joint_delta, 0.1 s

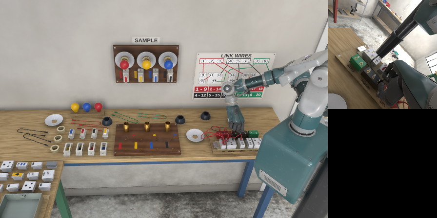R joints 93 51 -121 90 -54 85 48, 415 -240 909, -4 3 -100, -93 36 5, 5, tips 18 32 106, 18 62 108, 7 43 73, -10 40 65, -21 39 59. Torso joints 750. Base. Camera -174 769 1916, 59 -51 -63, -63 -77 3

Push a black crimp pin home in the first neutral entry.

R500499500499500500499501t500500500i500501500m499500502r500500502l500500500 B500500500
